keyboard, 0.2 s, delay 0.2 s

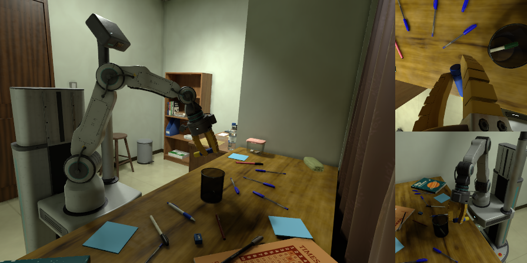R 68 255 824, 44 90 7, -22 18 -96, 30. Camera 403, 1 21 98, 100 -5 0

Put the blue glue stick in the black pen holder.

> d10 r13 s29 k5 q2 l11 x5
